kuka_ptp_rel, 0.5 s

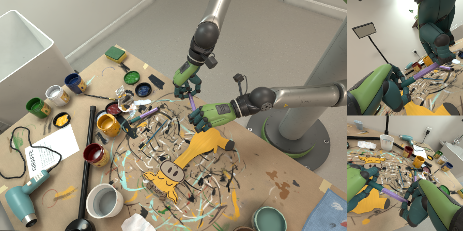R joints 65 12 -80 71 44 -60 68, 637 54 868, -11 24 -97, 99 3 -11, 1, tips 17 35 107, 19 57 107, 6 45 63, -10 39 105, -22 42 51. L joints 7 -3 -5 94 -16 -25 16, 647 166 864, 65 -1 -76, -76 -4 -65, 2, tips 18 -34 106, 19 -57 107, 7 -45 63, -10 -40 108, -21 -42 51. Camera 686 489 1492, 3 -52 -86, -97 19 -15

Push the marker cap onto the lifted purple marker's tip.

R: GRIP(0.2)
R: SET_ring({ring_x -0.5, ring_y 1.1, ring_z 2.0})
L: PTP_REL {A1 0.22, A2 -0.86, A3 -2.44, A4 -0.40, A5 -5.78, A6 -0.70, A7 5.31}
L: GRIP(0.0)
